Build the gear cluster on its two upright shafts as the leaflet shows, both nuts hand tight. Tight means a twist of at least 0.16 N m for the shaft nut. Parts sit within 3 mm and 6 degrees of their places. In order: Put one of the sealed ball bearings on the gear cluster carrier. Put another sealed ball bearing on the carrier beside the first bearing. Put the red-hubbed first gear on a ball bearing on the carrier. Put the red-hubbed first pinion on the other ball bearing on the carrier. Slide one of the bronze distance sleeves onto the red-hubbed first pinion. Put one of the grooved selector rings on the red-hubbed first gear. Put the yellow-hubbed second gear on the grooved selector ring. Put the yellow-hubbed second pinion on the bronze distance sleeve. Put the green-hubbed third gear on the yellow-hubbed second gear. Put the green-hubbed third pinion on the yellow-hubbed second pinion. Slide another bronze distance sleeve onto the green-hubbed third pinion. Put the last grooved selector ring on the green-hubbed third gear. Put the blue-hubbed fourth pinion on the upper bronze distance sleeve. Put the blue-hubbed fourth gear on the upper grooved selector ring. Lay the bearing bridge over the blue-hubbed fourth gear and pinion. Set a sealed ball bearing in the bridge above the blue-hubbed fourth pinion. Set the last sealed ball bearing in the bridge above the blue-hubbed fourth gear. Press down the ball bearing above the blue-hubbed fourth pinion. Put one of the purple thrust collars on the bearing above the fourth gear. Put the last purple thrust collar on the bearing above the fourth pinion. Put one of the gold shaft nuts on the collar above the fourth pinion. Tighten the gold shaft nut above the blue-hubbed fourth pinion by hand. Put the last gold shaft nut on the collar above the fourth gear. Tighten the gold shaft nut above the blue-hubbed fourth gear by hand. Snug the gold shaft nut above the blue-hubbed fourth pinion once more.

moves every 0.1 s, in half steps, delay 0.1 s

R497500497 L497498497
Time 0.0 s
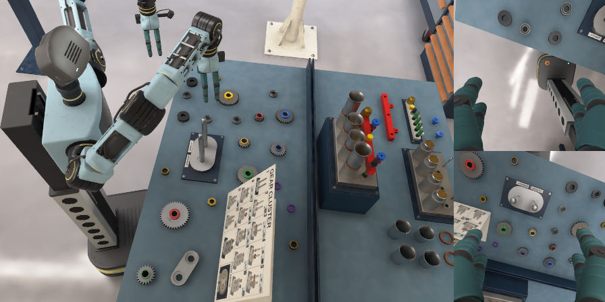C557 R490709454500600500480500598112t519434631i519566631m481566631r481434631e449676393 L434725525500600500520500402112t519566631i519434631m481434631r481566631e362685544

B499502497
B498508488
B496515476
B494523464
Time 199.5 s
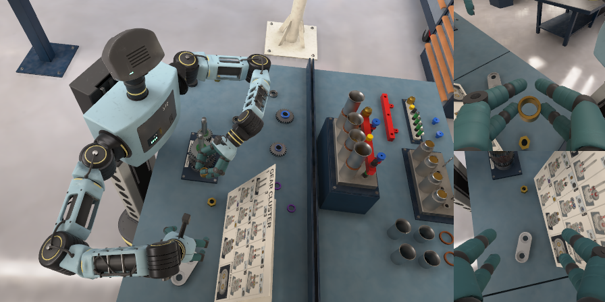C557 R479738330516586548595500468079t519452631i519548631m481548631r481452631e402723317 L487748394432550447439500579009t518514629i519489628m481479631r481521631e535733499

B496505500
B497504500
B498504500
hold
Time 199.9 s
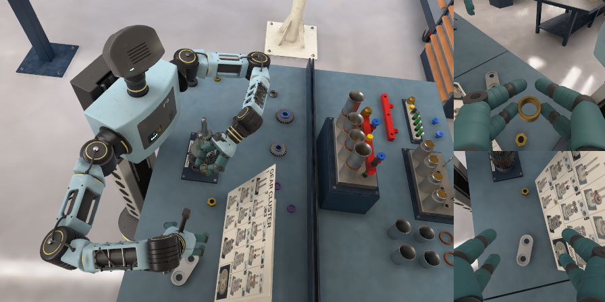C557 R478738334516586548595500468079t519452631i519548631m481548631r481452631e402723320 L487748397432550447439500579009t518514629i519489628m481479631r481521631e535733501

B499502500
B496507500
B489517499
B482528499
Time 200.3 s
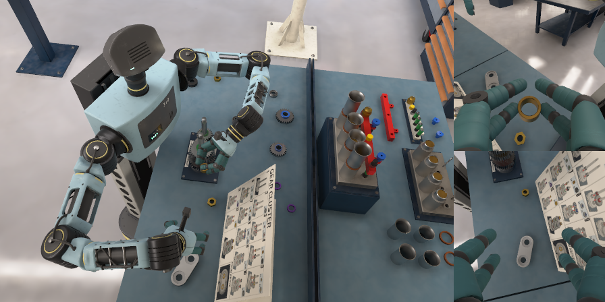C557 R479738335516586548595501468079t519452631i519548631m481548631r481452631e402723322 L487748398432550447439500579009t518514629i519489628m481479631r481521631e535733504

B477538500
B472546500
B469551500
B468553499
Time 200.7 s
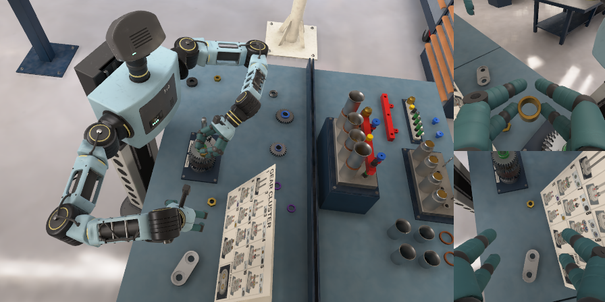C557 R478737354516586548595500468079t519452631i519548631m481548631r481452631e401723340 L486748417432550447439500579009t518514629i519489628m481479631r481521631e534733522

B468553499
B470550500
B473543500
B478535500
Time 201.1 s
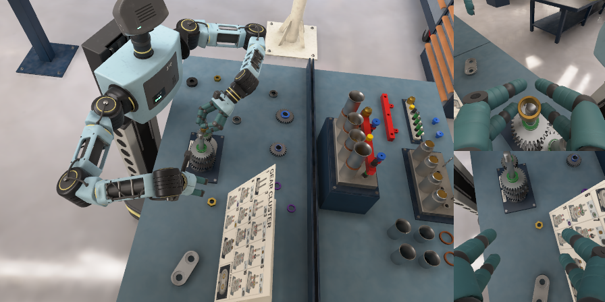C557 R477738380516586548595500468079t519452631i519548631m481548631r481452631e400723367 L486748444431550447439500579009t518514629i519489628m481479631r481521631e534733548

B484526500
B491515500
hold
hold
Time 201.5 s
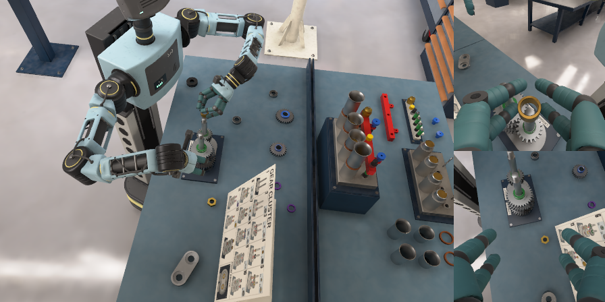C557 R477737395516587548595500468079t519452631i519548631m481548631r481452631e400723381 L485748459431549447439500579009t518514629i519489628m481479631r481521631e533733561

hold
hold
hold
hold
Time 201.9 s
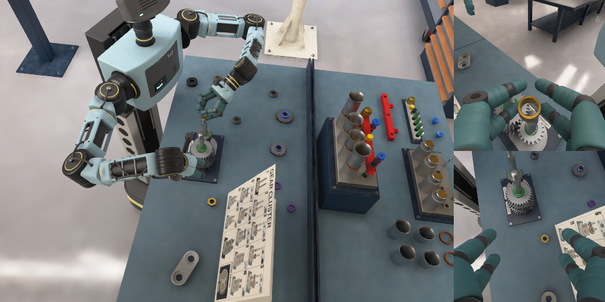C557 R476738393516586548595501468079t519452631i519548631m481548631r481452631e400723381 L485748457431550447439500579009t518514629i519489628m481479631r481521631e533733561

hold
hold
hold
hold
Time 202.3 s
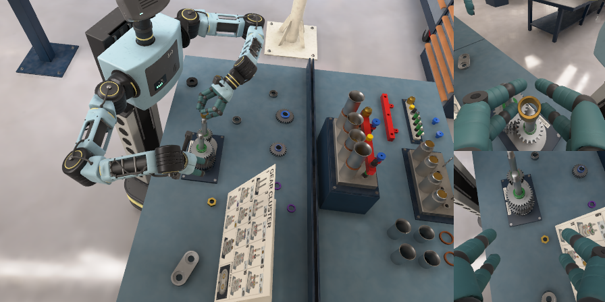C557 R476738394516586548595500468079t519452631i519548631m481548631r481452631e400723381 L485748457431550447439500579009t518514629i519489628m481479631r481521631e533733562

hold
hold
hold
hold
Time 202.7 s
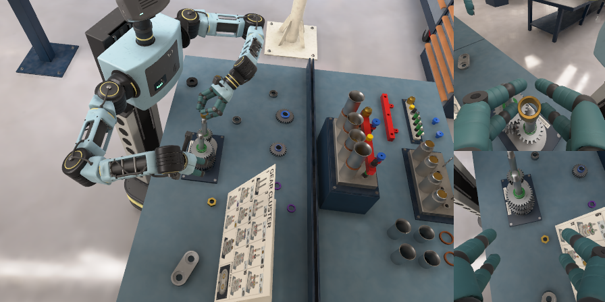C557 R476738394516586548595500468079t519452631i519548631m481548631r481452631e400723381 L485748457431550447439500579009t518514629i519489628m481479631r481521631e533733562

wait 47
L498504504
L497512503
L496524505
L496534505
L496540505
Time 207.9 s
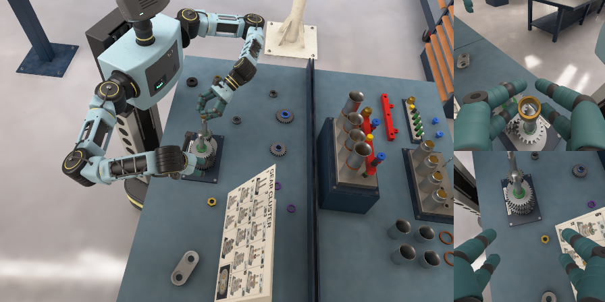C557 R476738394516586548595500468079t519452631i519548631m481548631r481452631e400723381 L485750457431550447439500579009t518514629i519489628m481479631r481521631e533734562

L498544504
L499548502
L499554502
L498564504
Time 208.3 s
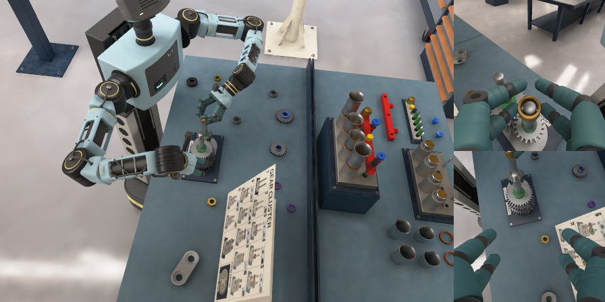C557 R476738394516586548595500468079t519452631i519548631m481548631r481452631e400723381 L484758457431550447439500579009t518514629i519489628m481479631r481521631e532737562

L498572504
L498568504e494522499
L499556502
L498536504
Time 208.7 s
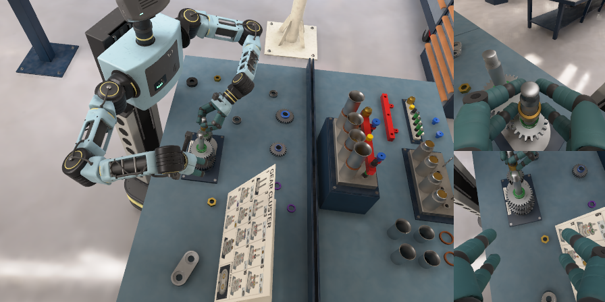C557 R476738394516586548595500468079t519452631i519548631m481548631r481452631e400723381 L484770457431549447439500579009t518514629i519489628m481480631r481521631e531742563

L499520502i500499500r500490497
Lt500507502i500492502m500503499r500498499
Lt500520503i500478504m500488501r500512501
Lt500527502i500470503m500478501r500521501
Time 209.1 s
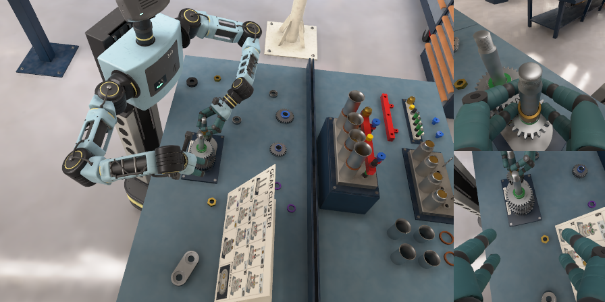C557 R476738394516586548595500468079t519452631i519548631m481548631r481452631e400723381 L484775457431550447439500579012t518516629i519488628m481479631r481521631e530744563

Lt500521500i500475501m500478500r500521500
L498500504m500486499
Lr500506499
Li500497500r500502500
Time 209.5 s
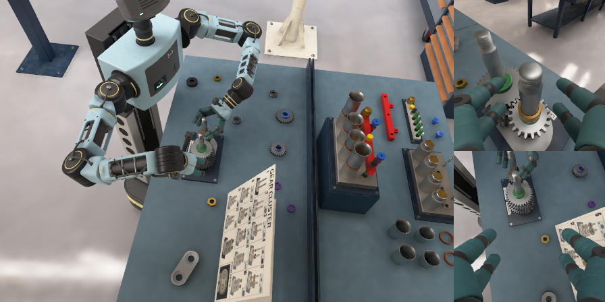C557 R476738394516586548595500468079t519452631i519548631m481548631r481452631e400723381 L484775457431550447439500579066t518542631i519460631m481459631r481541631e530744563

Lt500501500m500499500
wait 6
L508498508
L517494516
L533486530502500501500
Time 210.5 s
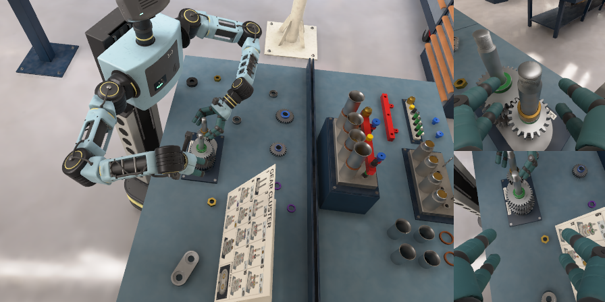C557 R476738394516586548595500468079t519452631i519548631m481548631r481452631e400723381 L485775458431550447439500579071t518543631i519457631m481456631r481544631e530744563

L547476543
L556458556501502498500
L560440566502504496500
L558420576502506496500
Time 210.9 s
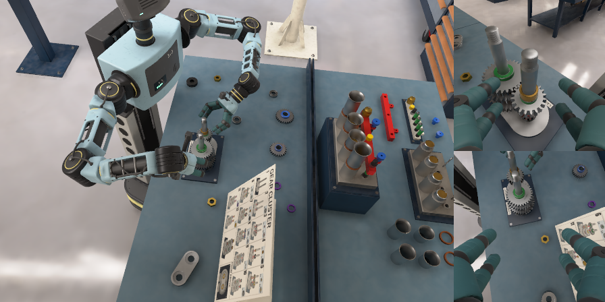C557 R476738394516586548595500468079t519452631i519548631m481548631r481452631e400723381 L492771464432550447439499579071t518544631i519457631m481456631r481543631e530742570

L556406582503508497500
L548394585504510495500e488446552
L543392587504510495500
L536398586504510495500
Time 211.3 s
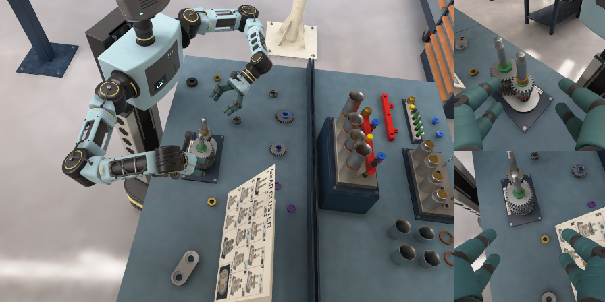C557 R476738394516586548595500468079t519452631i519548631m481548631r481452631e400723381 L503756478431553450441500581071t518544631i519457631m481456631r481543631e527734580

L533410584504512495500
L526434570504510495500
L519458550503508497500
L509480528
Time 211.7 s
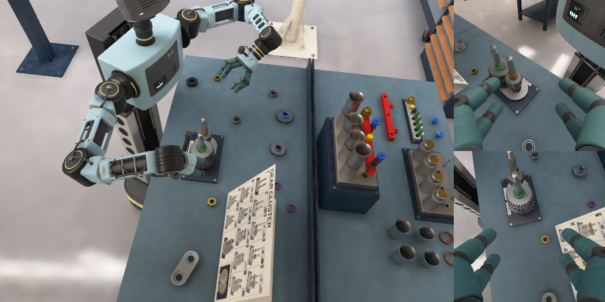C557 R476738394516586548595500468079t519452631i519548631m481548631r481452631e400723381 L509740492431557455446500584071t518544631i519457631m481456631r481543631e524727588

hold
hold
hold
hold
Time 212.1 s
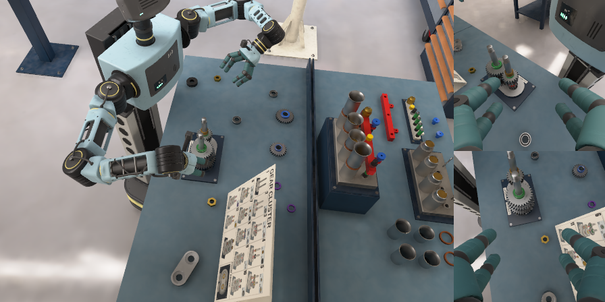C557 R476738394516586548595500468079t519452631i519548631m481548631r481452631e400723381 L511738495430557457447500585071t518544631i519457631m481456631r481543631e524726589

hold
R497496501 L499496502
R497488501e502488501 L499488502e502486496
R499476502e502476501 L497476501e503472499
R498462504e503466499 L497464503e501464498
R497450503e507462499 L497452503e502462495
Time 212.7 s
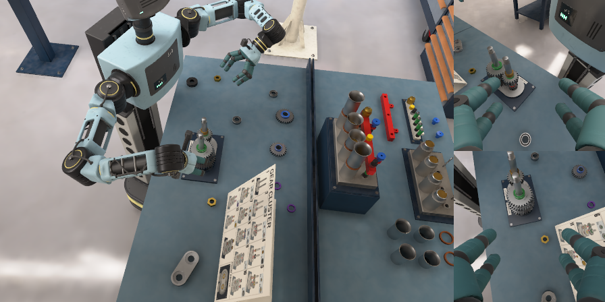C557 R476736394516586548595500468079t519452631i519548631m481548631r481452631e400721381 L511736495430557457448499585071t518544631i519457631m481456631r481543631e524724589

R497444503e507456499 L499444502e502456495
R499446502e504450500 L499444502e502450495
R499446502e503446499 L499446502e502446496
R499444502e503444499 L497444501e501444498
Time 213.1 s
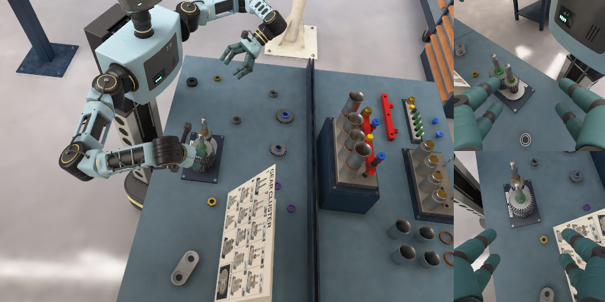C557 R476727394516586548595500468079t519452631i519548631m481548631r481452631e400714381 L511727495430557457448500585071t518544631i519457631m481456631r481543631e524716588

R497444501e503444499 L497444503e501444498
R497444501e502446501 L497446503e501444498
R497444501e503446499 L498444504e502444496
R499444502e503444499 L499444502e502444496
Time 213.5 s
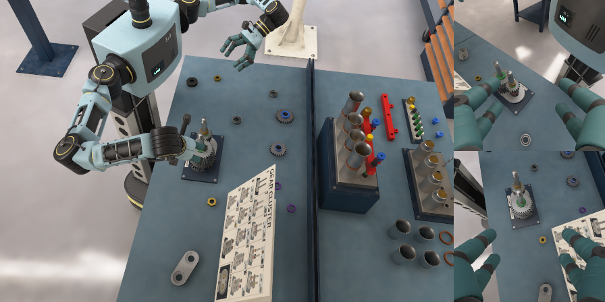C557 R476717394516586548595500468079t519452631i519548631m481548631r481452631e400704381 L511717496430557457448500585071t518544631i519457631m481456631r481543631e524706588

R499444502e503444499 L499444502e502446496
R499444502e503444499 L497444501e502446496
R497442503e503444499 L497444501e502444496
R497444503e502444501 L497444501e502444496
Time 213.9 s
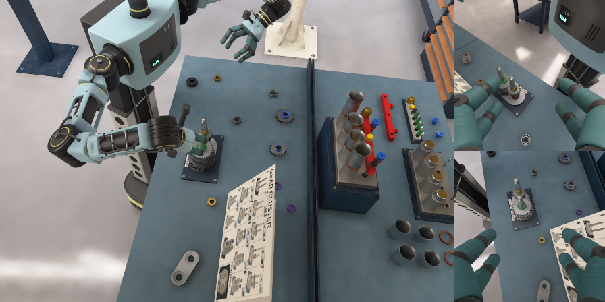C557 R476707394516586548595500468079t519452631i519548631m481548631r481452631e400694381 L511707495430557457448500585071t518544631i519457631m481456631r481543631e524696588

R497444503e502444501 L497444503e501444498
R499444502e503446499 L498446504e501444498
R499446502e503446499 L498446504e501446498
R499452502e500448500 L499452502e501448498
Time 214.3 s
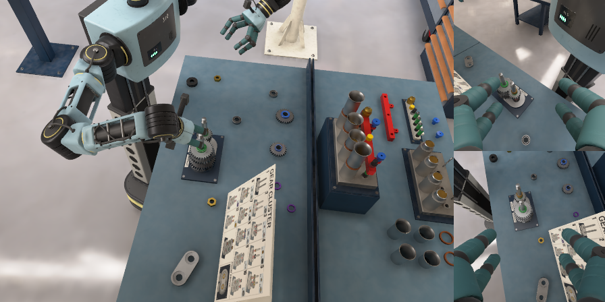C557 R476697394516586548595500468079t519452631i519548631m481548631r481452631e400684381 L511697495430557457448500585071t518544631i519457631m481456631r481543631e524686588

R497464501e497454501 L497464501e501454498
R497476501e498470499 L497478501e501470498
hold
hold
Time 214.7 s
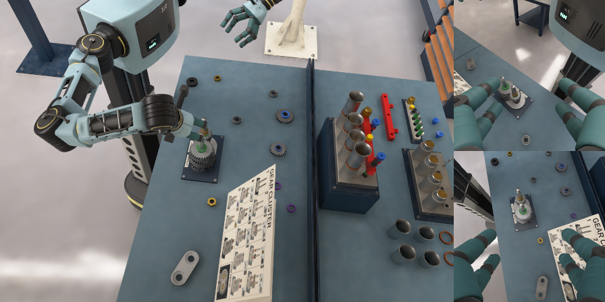C557 R476690394516586548595500467079t519452631i519548631m481548631r481452631e400676381 L511690495430557457448499585071t518544631i519457631m481456631r481543631e524678589

hold
R498498504
hold
hold
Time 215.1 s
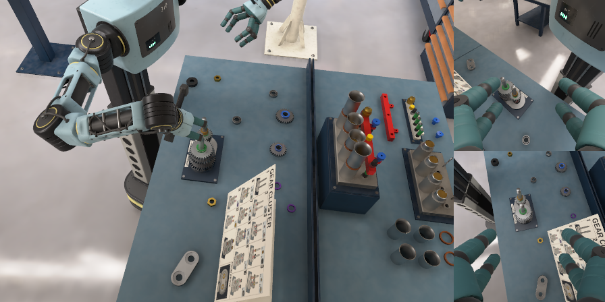C557 R477690394516586548595500468079t519452631i519548631m481548631r481452631e400675381 L511690495430557457448499585071t518544631i519457631m481456631r481543631e524678589

B503498500
B512490500
B524481500
B533473500
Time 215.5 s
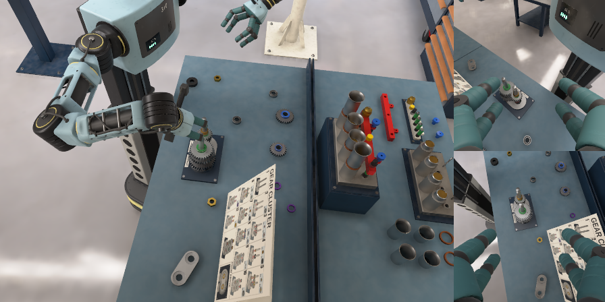C557 R477689392516587547595500468079t519452631i519548631m481548631r481452631e401675378 L512690494430557457447500585071t518544631i519457631m481456631r481543631e525678586

B536471500
B532474500
B522482500
hold
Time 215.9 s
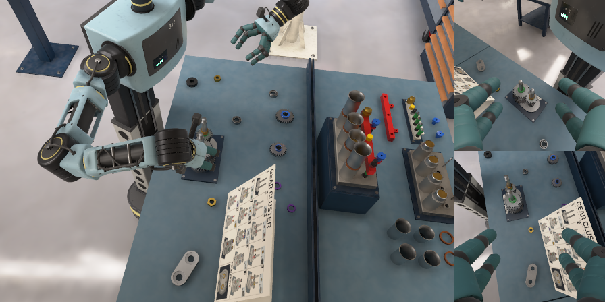C557 R486691370516586549595501468079t519452631i519548631m481548631r481452631e407675361 L520691471430557458448499585071t518544631i519457631m481456631r481543631e531678569

hold
hold
hold
hold
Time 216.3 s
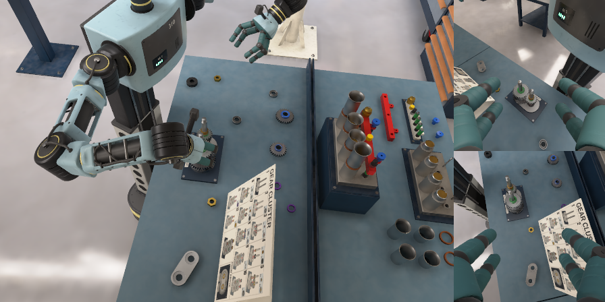C557 R484689374516587547595500468079t519452631i519548631m481548631r481452631e407675359 L518689476430557457447500585071t518544631i519457631m481456631r481543631e531678568

hold
hold
hold
hold
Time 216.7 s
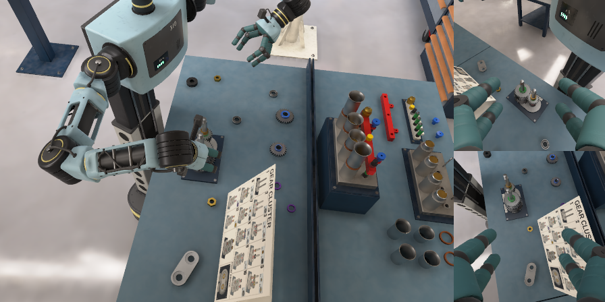C557 R486690370516586548595501468079t519452631i519548631m481548631r481452631e409675359 L520690472430557458448499585071t518544631i519457631m481456631r481543631e532678566

hold
hold
hold
L500516500500506500500
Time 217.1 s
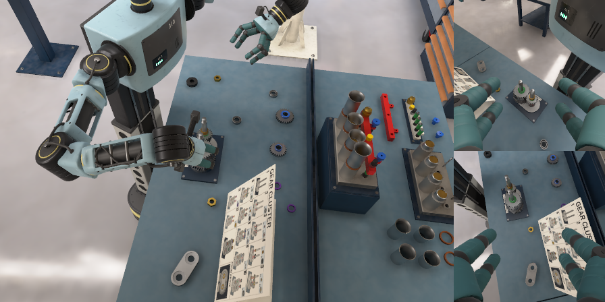C557 R485689372516586548595500468079t519452631i519548631m481548631r481452631e408675359 L519690474430557457447500585071t518544631i519457631m481456631r481543631e532678567

L491536509500516500500t500499500i500501500m500501500r500499500
L478568530499530502500t500495500i500507500m500507500r500493500
L467594549499542502500t500499500i500501500m500501500r500499500
L460612561499550502500
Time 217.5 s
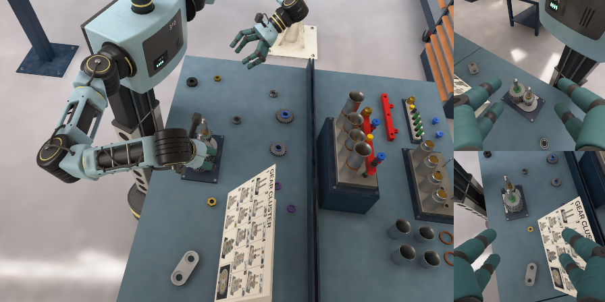C557 R485690371516586548595500468079t519452631i519548631m481548631r481452631e408675359 L517698476425557465458500591065t518541631i519459631m481459631r481540631e532680566

L455620568499552502500t500501500m500498500
L451624570499552502500
L448622573500550500500
L446618577502548501500e493526501
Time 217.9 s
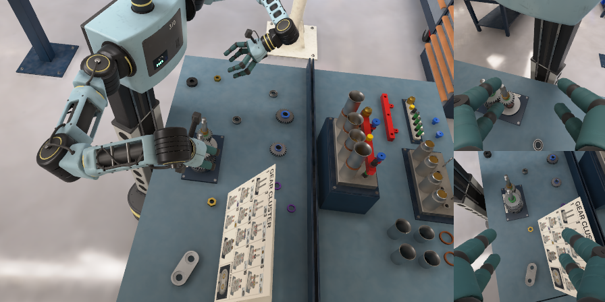C557 R485690372516586548595500468079t519452631i519548631m481548631r481452631e408675359 L509719488417555489488500599068t518542631i519458631m481458631r481542631e531686567

L443616580502546501500e493524501
L442614582502546501500
L444614582500546500500
L443612584500546500500
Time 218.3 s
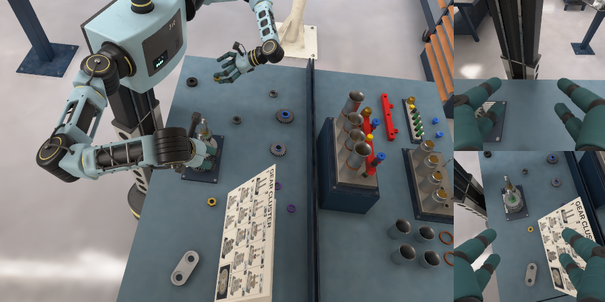C557 R485690372516586548595500468079t519452631i519548631m481548631r481452631e408675359 L500740503417554513516500599068t518542631i519458631m481458631r481542631e529691568

L441610583502546501500
L440608585502546501500
L438606586501546498500
L439604589501548498500
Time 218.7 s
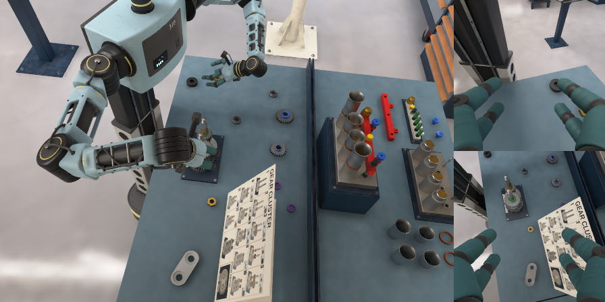C557 R485690372516586548595500468079t519452631i519548631m481548631r481452631e408675359 L490761518423552536543500590068t518542631i519458631m481458631r481542631e527698567

L436602590500550500500
L437600593500552500500e490544478
L435596594500552500500
L435590594501554498500
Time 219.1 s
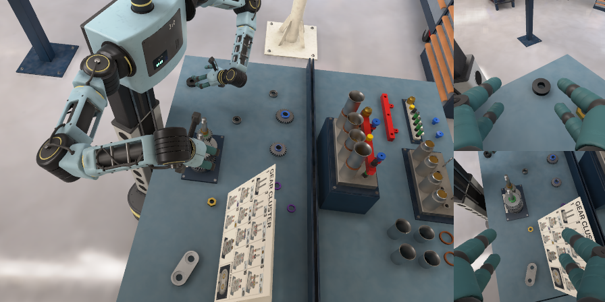C557 R485690372516586548595500468079t519452631i519548631m481548631r481452631e408675359 L479779535437551558568500573068t518542631i519458631m481458631r481542631e525706565

L438580591501554498500
L451560572501546498500
L465540550501534498500
L482520527
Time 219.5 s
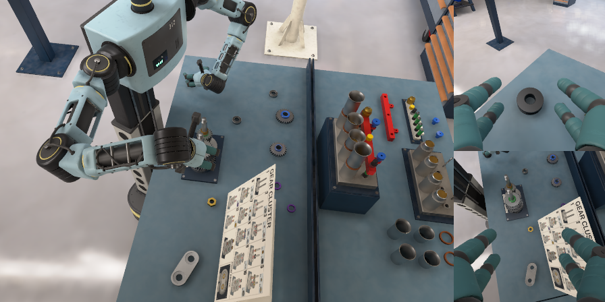C557 R485690372516586548595500468079t519452631i519548631m481548631r481452631e408675359 L469792550457550575587500549068t518542631i519458631m481458631r481542631e521715560

hold
L498502504498502499500
hold
hold
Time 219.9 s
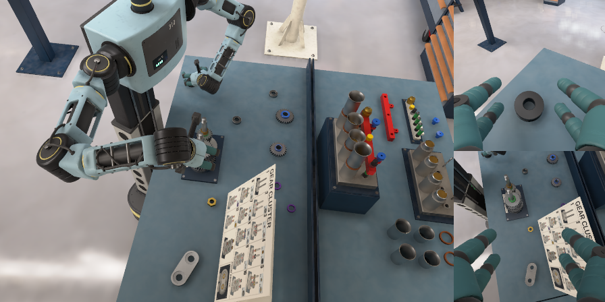C557 R485690372516586548595500468079t519452631i519548631m481548631r481452631e408675359 L468794552462550578590500545068t518542631i519458631m481458631r481542631e520717559

R497498503 L495508507
L493520512
L489536519
L486550527
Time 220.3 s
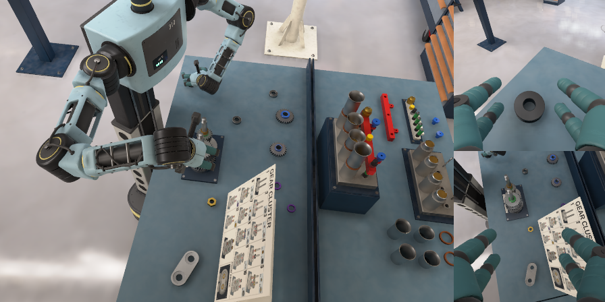C557 R485690372516586548595500468079t519452631i519548631m481548631r481452631e408675359 L467796553462550578590500544068t518542631i519458631m481458631r481542631e519718559

L486552527
L488548523t500494500i500506500m500506500r500494500
L493534516t500488500i500512500m500512500r500488500
L496520509t500488500i500512500m500512500r500488500
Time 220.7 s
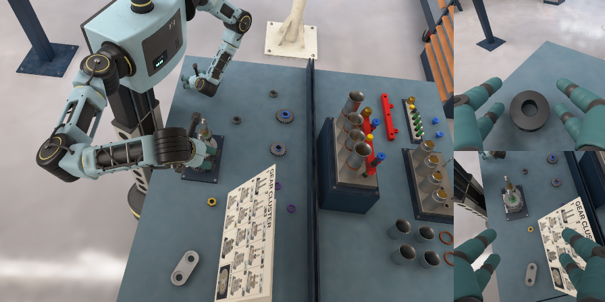C557 R485690372516586548595500468079t519452631i519548631m481548631r481452631e408675359 L465805558461550578590500545062t518539631i519460631m481460631r481540631e517721557

L498510505t500488500i500512500m500512500r500488500
Lt500499500i500501500m500502500r500498500
Lt500499500i500504499m500507499r500493499
Lt500496498i500509497m500513497r500486497
Lt500492498i500514496m500517496r500482496
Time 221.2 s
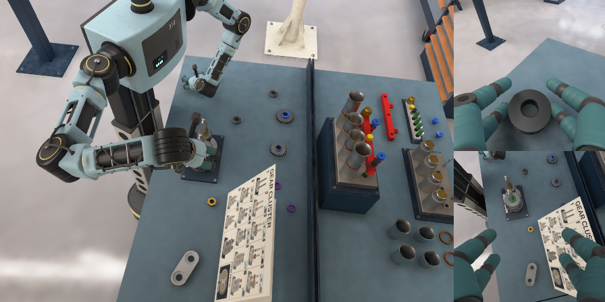C557 R485690372516586548595500468079t519452631i519548631m481548631r481452631e408675359 L465807558461550578590500545042t518529631i519471631m481467631r481534632e516722557

L499500502i500511497
Lt500497499
Li500502500
hold
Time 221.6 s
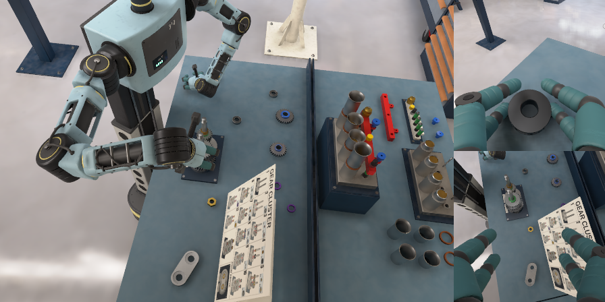C557 R485690372516586548595500468079t519452631i519548631m481548631r481452631e408675359 L465807558461550578590500545022t518521629i519483628m481468631r481533631e516722557

Li500499500
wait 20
L500490500
L500474496500498500500
L502448481500494500500
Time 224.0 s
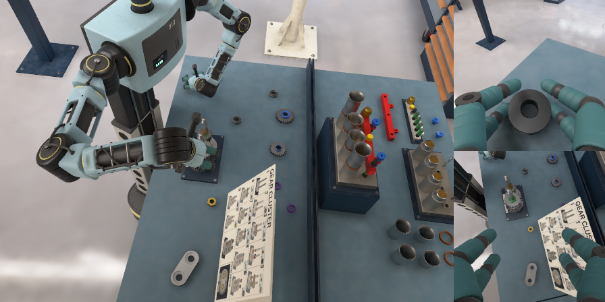C557 R485690372516586548595500468079t519452631i519548631m481548631r481452631e408675359 L465806558462550578590500545022t518521629i519483628m481468631r481532631e516722557

L504422460500488500500
L509404434502482501500
L513396412502478501500
L516398395502478501500e531476483
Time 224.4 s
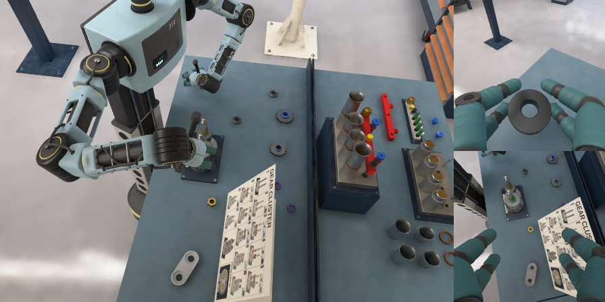C557 R485690372516586548595500468079t519452631i519548631m481548631r481452631e408675359 L466792550456551574586500552022t518521629i519483628m481468631r481532631e519717561

L515404386501478503500
L517410378501478503500
L518416375501478503500
L518422370501478503500
